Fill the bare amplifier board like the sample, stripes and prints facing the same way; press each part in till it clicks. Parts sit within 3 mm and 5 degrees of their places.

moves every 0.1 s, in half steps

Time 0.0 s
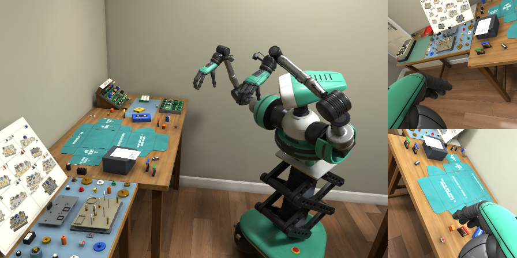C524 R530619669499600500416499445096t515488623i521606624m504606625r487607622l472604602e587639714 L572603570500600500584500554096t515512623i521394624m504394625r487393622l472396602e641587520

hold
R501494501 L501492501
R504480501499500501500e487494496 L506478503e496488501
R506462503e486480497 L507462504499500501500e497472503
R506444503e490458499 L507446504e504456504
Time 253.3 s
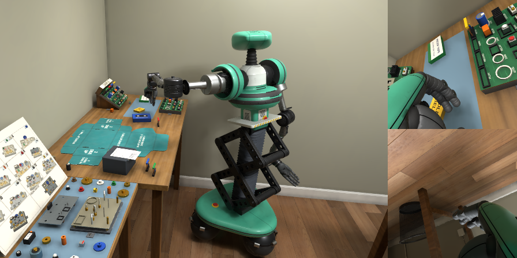C524 R688775684539501408560576526096t515488623i521606624m504606625r487607622l472604602e663672704 L450665714500600500528500404030t515476624i524430625m506431625r490460566l478461560e487608613

L483498472500458500500
L484498470500460500500
L484500470500460500500
L484500470500458500500
L484500470500458500500
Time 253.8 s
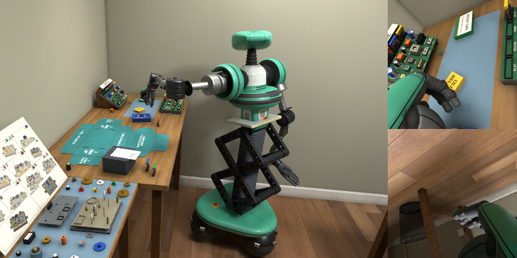C524 R688775684539501408560576526096t515488623i521606624m504606625r487607622l472604602e663672704 L446665707501600500560500420030t515476624i524430625m506431625r490460566l478461560e490608607

L486500469499458501500
L489500469499458501500
L489498469500458500500
L489498469500458500500
L487500467500458500500
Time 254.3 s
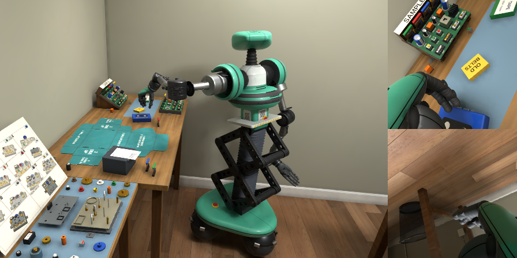C524 R688775684539501408560576526096t515488623i521606624m504606625r487607622l472604602e663672704 L443665699500600500585500447030t515476624i524430625m506431625r490460566l478461560e492608605

L489500469500460500500
L489500469499460499500
L492500469499460499500
L492500469500458500500
L490498467499458501500
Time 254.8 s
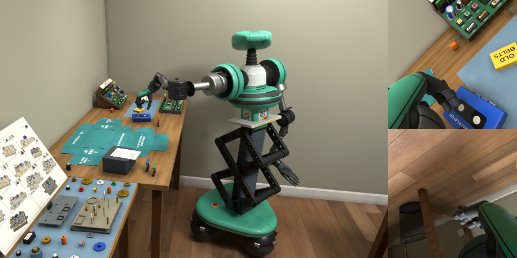C524 R688775684539501408560576526096t515488623i521606624m504606625r487607622l472604602e663672704 L440665692501600500597499476030t515476624i524430625m506431625r490460566l478461560e492608604

L492498466499458501500
L493500467500460500500
L493500467500460500500
L494500469499462499500
L496500479499474499500
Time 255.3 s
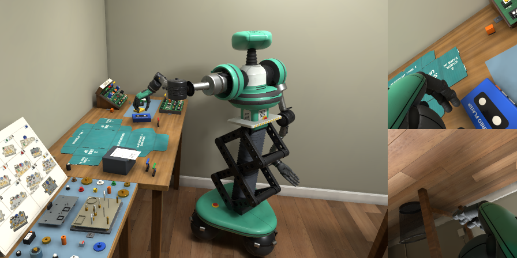C524 R688775684539501408560576526096t515488623i521606624m504606625r487607622l472604602e663672704 L438665683501600501599499512030t515476624i524430625m506431625r490460566l478461560e491608605

hold
hold
hold
L500498489499484501500
L497498477499468501500
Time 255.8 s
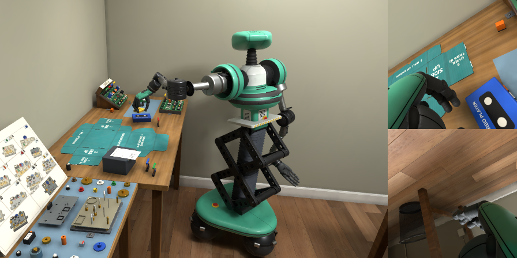C524 R688775684539501408560576526096t515488623i521606624m504606625r487607622l472604602e663672704 L438665681501600500597499523030t515476624i524430625m506431625r490460566l478461560e491608605

L496498467499460501500
L496500465499460501500
L496500465500458500500
L497500466500458500500
L497498466500458500500
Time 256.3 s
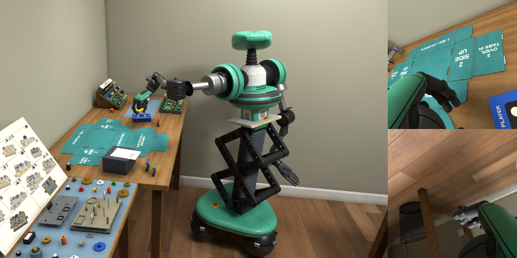C524 R688775684539501408560576526096t515488623i521606624m504606625r487607622l472604602e663672704 L437665672500600500583500555030t515476624i524430625m506431625r490460566l478461560e490608607

L499498465500458500500
L499500465500458500500
L499500462500460500500
L500500463499460499500
L500498463499458499500
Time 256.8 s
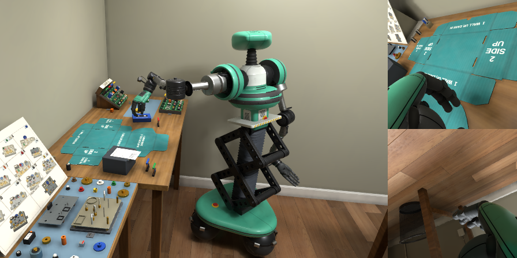C524 R688775684539501408560576526096t515488623i521606624m504606625r487607622l472604602e663672704 L436665663500600501558499581030t515476624i524430625m506431625r490460566l478461560e490608608

L500500463499458501500
L500500463499460501500
L501500462500460500500
L503498463500458500500
L504498462500458500500
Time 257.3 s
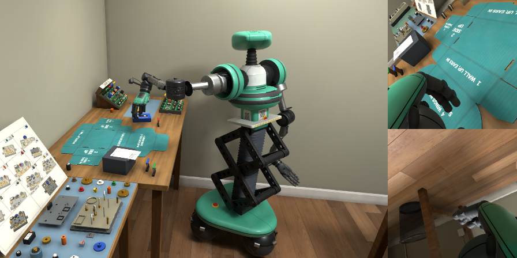C524 R688775684539501408560576526096t515488623i521606624m504606625r487607622l472604602e663672704 L436665654500600500526500597030t515476624i524430625m506431625r490460566l478461560e490608608

L503500463500460500500
L503500469500466500500
L503500475500474500500
L503500480499478499500
L503500483500482500500e500498497
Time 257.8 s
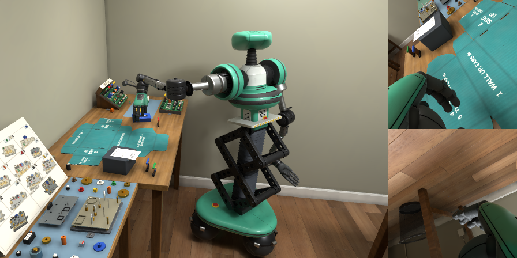C524 R688775684539501408560576526096t515488623i521606624m504606625r487607622l472604602e663672704 L437665646500600500498500600030t515476624i524430625m506431625r490460566l478461560e490608607

L503502489500486500500e500496497
L501500493e500496497
Le500498500
hold
hold
hold
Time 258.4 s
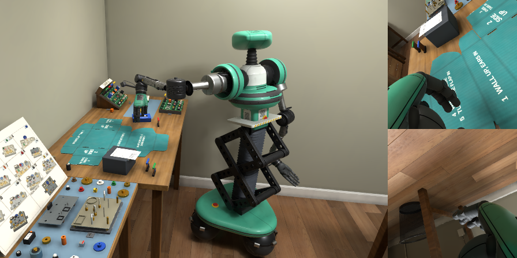C524 R688775684539501408560576526096t515488623i521606624m504606625r487607622l472604602e662672704 L437666645500600500492500600030t515476624i524430625m506431625r490460566l478461560e490608607

hold
B503500495
B510499484
B519498468
B528497454
B536496441
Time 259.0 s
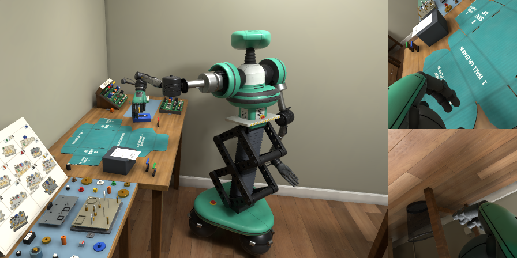C524 R685775682532501405562576521096t515488623i521606624m504606625r487607622l472604602e661672705 L432665662500600501500499600030t515476624i524430625m506431625r490460566l478461560e482608621

B542495432
B546494425
B547493422
B546493423
B543493427
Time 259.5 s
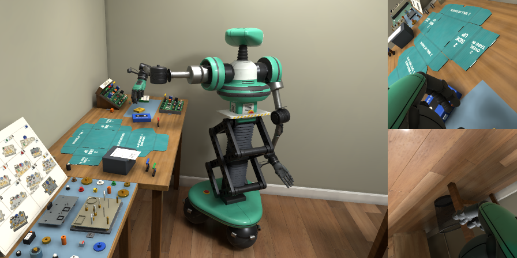C524 R673775681507501400565575505096t515488623i521606624m504606625r487607622l472604602e655672708 L423666726500600500525500597030t515476624i524430625m506431625r490460566l478461560e461608672

B539495435
B533496445
B525498458
B516498473
hold
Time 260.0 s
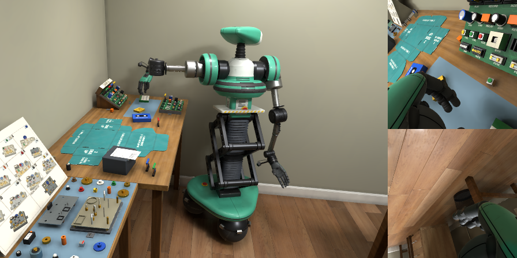C524 R666775681489500401565575493096t515488623i521606624m504606625r487607622l472604602e653672711 L427666770500600500542500591030t515476624i524430625m506431625r490460566l478461560e455608710

hold
hold
hold
hold
hold
